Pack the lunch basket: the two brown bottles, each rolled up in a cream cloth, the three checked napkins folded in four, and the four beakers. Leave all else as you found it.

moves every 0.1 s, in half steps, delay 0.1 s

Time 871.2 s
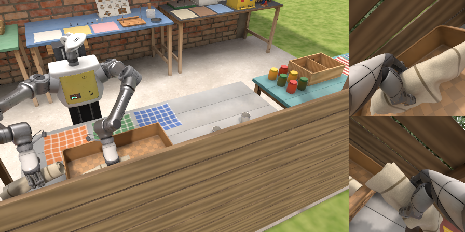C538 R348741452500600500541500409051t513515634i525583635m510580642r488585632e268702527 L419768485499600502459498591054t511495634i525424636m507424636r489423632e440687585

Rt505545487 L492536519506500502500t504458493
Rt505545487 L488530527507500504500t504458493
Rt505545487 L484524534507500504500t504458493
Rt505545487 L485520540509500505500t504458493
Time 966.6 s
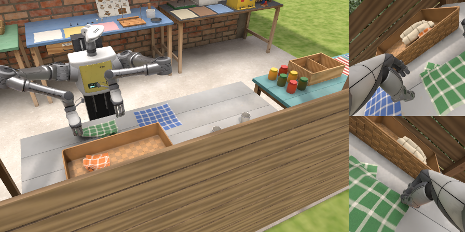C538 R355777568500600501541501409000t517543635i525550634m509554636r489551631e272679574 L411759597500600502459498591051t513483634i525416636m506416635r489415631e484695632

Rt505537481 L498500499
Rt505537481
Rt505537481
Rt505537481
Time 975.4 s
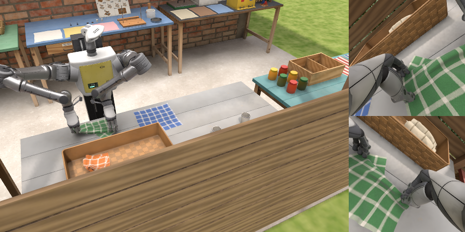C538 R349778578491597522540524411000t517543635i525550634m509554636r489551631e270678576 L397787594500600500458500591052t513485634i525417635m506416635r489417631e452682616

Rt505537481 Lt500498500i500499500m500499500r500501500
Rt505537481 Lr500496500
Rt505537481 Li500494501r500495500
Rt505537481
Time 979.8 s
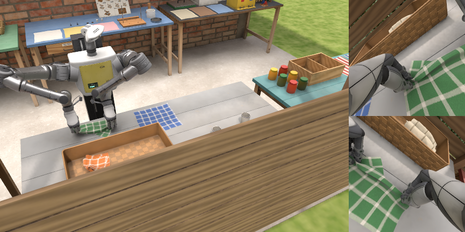C538 R349779578491597522540524411000t517543635i525550634m509554636r489551631e270678576 L397786594500600500459500591000t517460636i526444636m507446636r489449632e453682616

Rt505537481 Lt505460481i494522490m498513493
Rt505537481 Lt505461481
Rt505537481 L502504504t505463481
Rt505537481 Lt505462481
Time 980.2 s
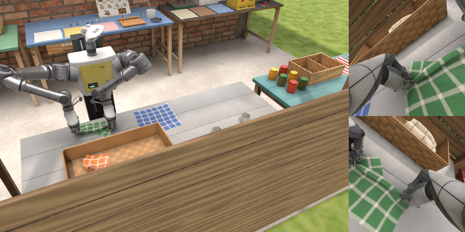C538 R349778578491597522540524411000t517543635i525550634m509554636r489551631e270678576 L397787594500600500459500591000t517457635i526446636m509447636r489449632e452682616

Rt505537481 Lt505462481
Rt505537481 Lt505463481
Rt505537481 Lt505462481
Rt505537481 Lt505462481
Rt505537481 Lt505462481
Rt505537481 Lt505463481
Rt505537481 Lt505463481
Rt505537481 Lt505462481
Rt505537481 Lt505462481
Rt505537481 Lt505462481
Rt505537481 Lt505463481
Rt505537481 Lt505463481
Rt505537481 Lt505462481
Rt505537481 Lt505462481
Rt505537481 Lt505462481
Rt505537481 Lt505463481
Rt505537481 Lt505463481
Rt505537481 Lt505462481
Rt505537481 Lt505462481
Rt505537481 Lt505462481
Rt505537481 Lt505463481
Rt505537481 Lt505463481
Rt505537481 Lt505462481
R502494501t505537481 L502500501t505462481
R503488500t505537481 L503492503t505462481
R503480497t505537481 L502480504502500501500t505462481
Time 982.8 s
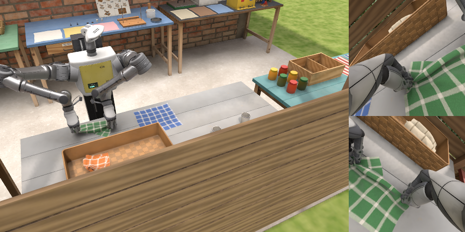C538 R349778578491597522540524411000t517543635i525550634m509554636r489551631e269678576 L397786594500600500459500591000t517457635i526446636m508447636r489449632e453681617

R504474495t505537481 L502466504503500503500t505462481
R503470497t505537481 L500460503506500502500t505462481
R500468500502498501500t505537481e494484513 L502460504507500504500t505462481
R500468503t505537481 L500458503507500504500t505463481
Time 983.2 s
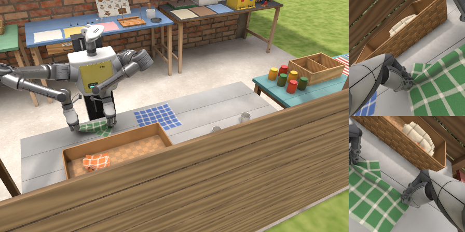C538 R349772577490597522540524412000t517543635i525550634m509554636r489551631e267675579 L397779595498600504459496591000t517457635i526446636m508447636r489449632e456676620

R502468504503500503500t505537481 L500458506507500504500t505463481i493521490
R500468506t505537481 L498460509510500503500t505463481
R498468506504500501500t505537481 L497462510512500505500t505463481
R498468509506500502500t505537481 L497462510512500508500t505463481
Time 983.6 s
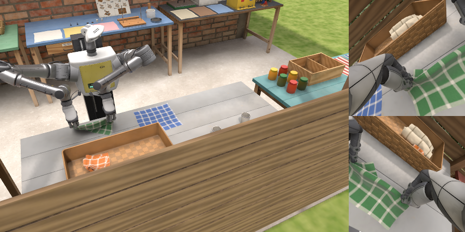C538 R349766577489596524540527412000t517543635i525550634m509554636r489551631e265673581 L396771596496599510459489591000t517457635i526446636m509447636r489449632e460671625

R498470509506500502500t505537481 L498462512512500508500t505463481
R499470510505500504500t505537481 L497462513513500506500t505463481
R497470510505500504500t505537481 L496464515512500505500t505463481
R495470512506500502500t505537481 L494464516512500505500t505463481
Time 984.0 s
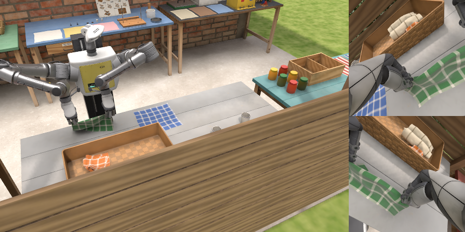C538 R348760579487595528539531413000t517543635i525550634m509554636r489551631e263672584 L395763598492598519460479589000t517456635i526446636m509447636r489449632e464669629

R494472513506500502500t505537481 L494464516512500505500t505463481
R496472515507500504500t505537481 L493464518512500505500t505463481e513490516
R497472516507500504500t505537481 L495466519510500506500t505463481e513490516
R496472517507500504500t505537481 L493466520510500506500t505463481e512492513
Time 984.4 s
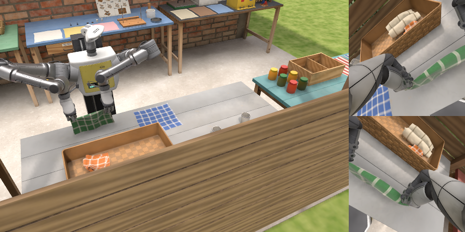C538 R347754582485593532539536415000t517543635i525550634m509554636r489551631e261671586 L393756602488596526461471587000t517456635i526446636m509447636r489449632e467666632

R495474519507500504500t505537481 L492468522513500506500t505463481e512496510
R493478518507500504500t505537481 L493474520512500505500t505463481
R494482513t505537481 L494480516507500504500t505463481
R498488509503500503500t505537481 L498486512t505463481
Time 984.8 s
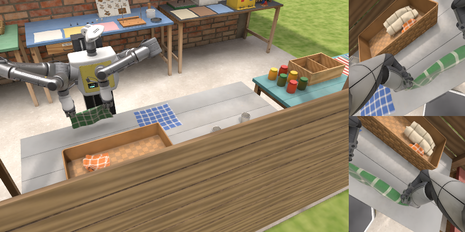C538 R345749585484592536538540417000t517543635i525550634m509554636r489551631e259670588 L392751606485593533462464585000t517456635i526445636m509447636r489449632e468665634

Rt505537481 L499494507502500501500t505463481
Rt505537481 Lt505463481
Rt505537481 Lt505463481
Rt505537481 Lt505463481
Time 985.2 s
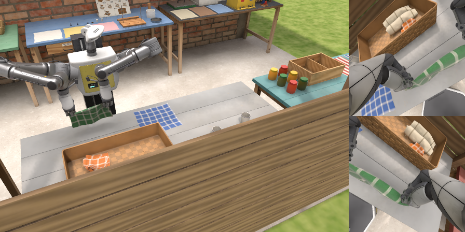C538 R345749585483591537538541417000t517543635i525550634m509554636r489551631e260670588 L392750606484593534462463585000t517456635i526445636m509447637r489449632e469665635

Rt505537481 Lt505463481
Rt505537481 Lt505463481
Rt505537481 Lt505463481
Rt505537481 Lt505463481
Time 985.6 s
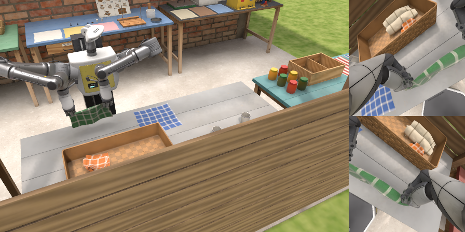C538 R345749585483591537538541417000t517543635i525550634m509554636r489551631e260670588 L391750606484593534462463585000t517456635i526445636m509447637r489449632e469665635

Rt505537481 Lt505463481
Rt505537481 Lt505463481
R502502501t505537481 L503502500t505463481
R503508497498500499500t505537481 L504508495503500500500t505463481
R503516490t505537481 L508516488t505463481
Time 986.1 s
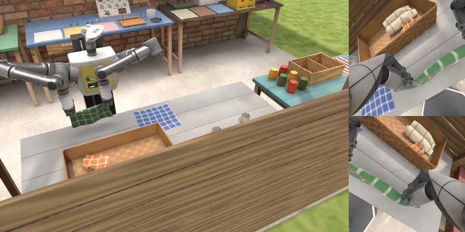C538 R345749585483591537538541417000t517543635i525550634m509554636r489551631e260670587 L392750606484593534462463585000t517456635i526445636m509447637r489449632e469666634

R506524484497500497500t505537481e511502491 L510522485503498500500t505463481
R508526481t505537481 L511524481502498501500t505463481
R510526482t505537481 L512524479t505463481
R511524481t505537481 L512524479t505463481
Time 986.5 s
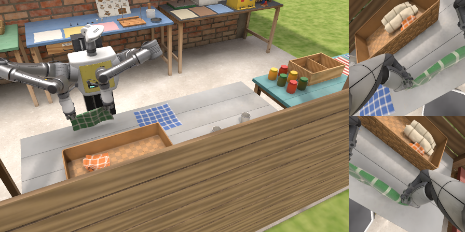C538 R346755581484592536538539416000t517543635i525550634m509554636r489551631e262671585 L393755602484592536462461584000t517456635i526445636m509447637r489449632e470670632

R512524479t505537481 L514522478t505463481
R511522478t505537481 L514522478t505463481
R512522476t505537481 L512520476t505463481
R513520475t505537481 L512520476t505463481
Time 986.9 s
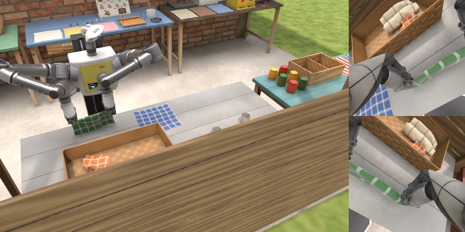C538 R349760576484592536538539416000t517543635i525550634m509554636r489551631e265673581 L396760597484592536462460584000t517456635i526445636m509447637r489449632e471674630

R512520476t505537481 L512520476t505463481
R512520476t505537481 L514522478t505463481
R511522478t505537481 L512522479500500500500t505463481
R511522478t505537481 L512524479t505463481
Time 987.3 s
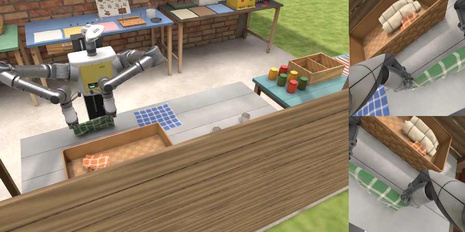C538 R351764571484592536538540416000t517543635i525550634m509554636r489551631e269675578 L398765592484592536462460584000t517456635i526445636m509447637r489449632e472678629

R512524479t505537481e524506484 L510524479t505463481
R512524479t505537481 L510524479500500500500t505463481
R512524479500500500500t505537481 L511524481502500501500t505463481
R510524479t505537481 L512524479t505463481e502520491
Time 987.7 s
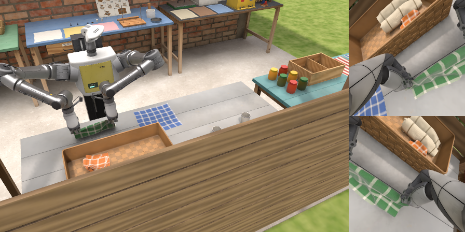C538 R353770566484592536538540416000t517543635i525550634m509554636r489551631e273676575 L400770587484592537462460583000t517456635i526445636m509447637r489449632e472683627

R510526479502500501500t505537481 L511526481t505463481e498518490
R510526479t505537481 L511526481500500500500t505463481
R511526481t505537481 L510526482502500501500t505463481
R511526481500502500500t505537481 L511526481t505463481
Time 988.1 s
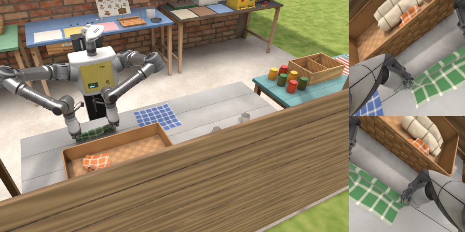C538 R355776561483591537538541417000t517543635i525550634m509554636r489551631e277679571 L403776582484591538462459583000t517456635i526445636m509447637r489449632e472686625

R511526481502502501500t505537481 L511528481t505463481
R511526481502500501500t505537481 L511526481502500501500t505463481
R511526481t505537481 L511526481t505463481
R509522484t505537481 L510524485t505463481
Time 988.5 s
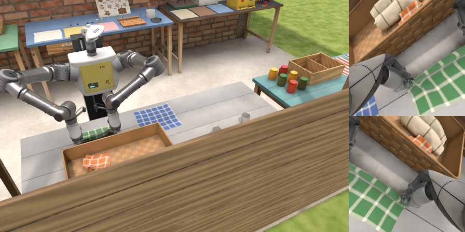C538 R358781556483591539537542417000t517543635i525550634m509554636r489551631e281683568 L405781578483590539463457582000t517456635i526445636m509447637r489449632e472692623

R508516488t505537481 L508516488t505463481
R505508494t505537481 L504508495t505463481
Rt505537481 L501502498t505463481
Rt505537481 Lt505463481
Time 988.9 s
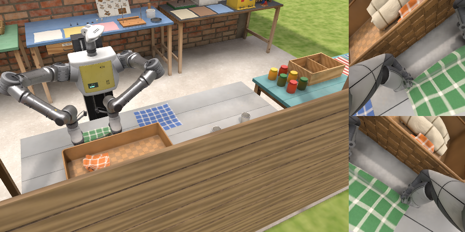C538 R359785554483591539537542417000t517543635i525550634m509554636r489551631e283685567 L406785575483590539463457582000t517456635i526445636m509447637r489449632e472694622

R500498503t505537481 Lt505463481
Rt505537481 Lt505463481
Rt504533484i495486493m497489494r500502500 Lt504468484i494518492m497510494r500498500
Rt501513494i499501499m498501498r500511501 Lt501487493i497503497m499496498r500488501
R500496503t498489500i500519502m498514500r500516501 Lt498510499i500486500m499481501r500479500
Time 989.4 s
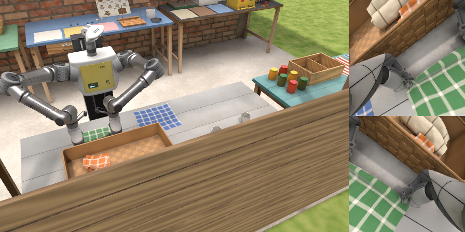C538 R359785554483591538538542417000t517544634i526551635m509555636r489555632e283685567 L406785575483590539463457582000t518455634i527445636m507445636r489445632e472694622

Rt497482499i500521501m499516499r500518500 L500496503t497519500i499481500m499480499r500483500
Rt496478501i500519501m498514499 Lt496523501i499481499m499483499r500492499
Rt498488500i499511500m499511500r500509499 L500496503t498513501i499489500m499493499r500493499
R500496503t499497500m499506500 L502496501t499503500i499497500m500498500
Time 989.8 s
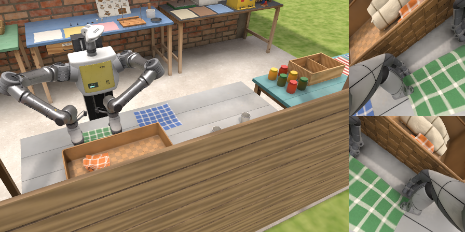C538 R359784554483591538537542417032t514525634i525574636m506573635r489573632e282685567 L406784575483590539463457582035t514475634i525424635m506424635r489428631e472694622

L502496501497500500500r500496500
hold
hold
R500496503 L502496504
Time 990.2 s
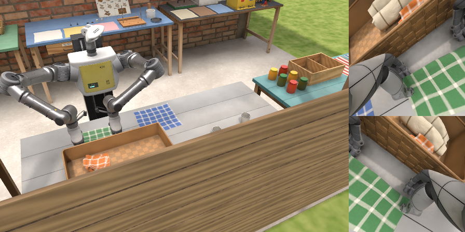C538 R359784554483591538537542417034t514526634i525576636m506576635r489576631e282685567 L406784575482591538463458583034t514475634i525424636m506424635r489424631e472693623

hold
hold
hold
R500474503494500498500t500499500i500501500m500501500r500502500 L500486503497500497500t500501500i500498500m500498500r500498500
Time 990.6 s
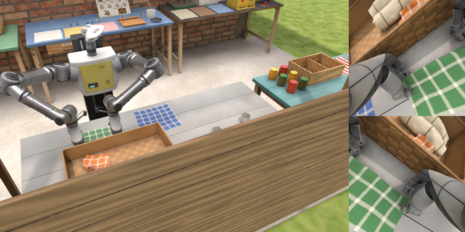C538 R359784554483591538537542417034t514526634i525576636m506576635r489576631e282684567 L406784575483591538463458583034t514475634i525424636m506424635r489424631e472693623

R502450504488502495500t499495500i500505500m500505500r500505500e486470517 L499472502493500496500t499505500i500495500m500495500r500495500
R501428508480504493500t499492500i500507500m500508500r500508500e481456526 L497454503488500495500t499507500i500492500m500493500r500492500
R500422513478510492500e480454530 L499444507485500493500t499506500i500494500m500494500
R500438516480520493500m500503500 L502440510484500491500
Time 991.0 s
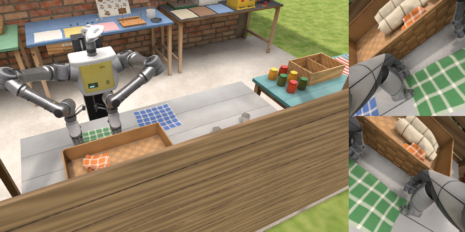C538 R359772554488595527536530412048t513519634i525582636m506583635r489583631e278676573 L406776575486594531461465586047t513481634i525417636m507417635r489417631e471686625

R502460520487528497500t500499500 L508444512484500491500
R503476518491532498500 L520452520487500494500
R503482518493534499500 L532460527487500494500
R502486520494534500500 L537466534488500495500e526466540
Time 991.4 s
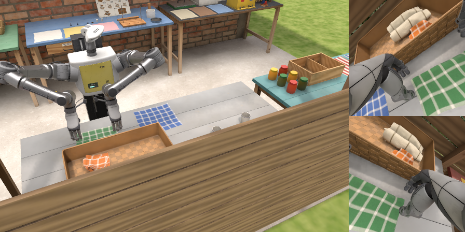C538 R359766557496598521516522404049t513518634i525583636m506584635r489584631e279671575 L409766578491597521460477589049t513482634i525416636m507416635r489416631e474677631

R503488521496534502500 L538470535491500495500e528470542
R504490519496534502500 L540474536493500496500e532478543
R506492518496534502500 L543478536493500496500e534482544
R506494518494534500500 L543478536493500496500
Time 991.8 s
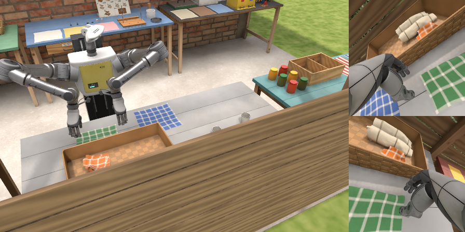C538 R360764561501598519492519402049t513518634i525583636m506584635r489584631e285668574 L418761585493599514459484590049t513482634i525416636m507416635r489416631e480671640

R506496518496534502500 L543478536495500496500
R509498518496534502500 L541478538495500496500
R513498516496534502500 L541480538495500496500
R514500517496534502500 L541478535494500498500
